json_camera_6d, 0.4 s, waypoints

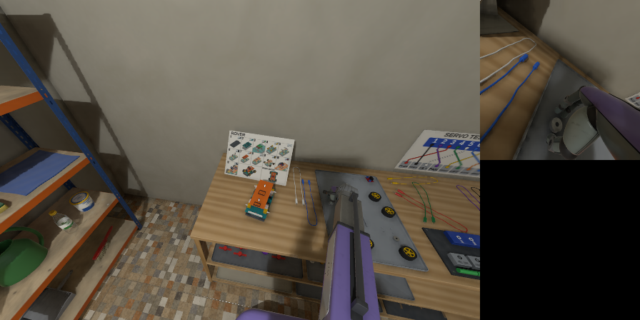R 532 233 1041, 0 76 65, 37 -61 71, 39, tips 15 20 122, 24 75 123, 6 75 123, -9 32 78, -18 32 70. Base. Camera 1680, 0 -76 -65
{"arm": {"position": [0.532, 0.233, 1.041], "rotation": [-0.930, -0.238, 0.279, 0.367, -0.605, 0.707], "gripper": 0.039, "thumb": [0.015, 0.020, 0.122], "index": [0.024, 0.075, 0.123], "middle": [0.006, 0.075, 0.123], "ring": [-0.009, 0.032, 0.078], "little": [-0.018, 0.032, 0.070]}, "base": [0.000, 0.000, 0.000]}

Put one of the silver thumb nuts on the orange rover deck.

{"arm": {"position": [0.531, 0.238, 1.045], "rotation": [-0.930, -0.238, 0.279, 0.367, -0.605, 0.707], "gripper": 0.035, "thumb": [0.015, 0.024, 0.122], "index": [0.024, 0.071, 0.123], "middle": [0.006, 0.072, 0.123], "ring": [-0.009, 0.031, 0.077], "little": [-0.018, 0.032, 0.070]}, "base": [0.000, 0.000, 0.000]}
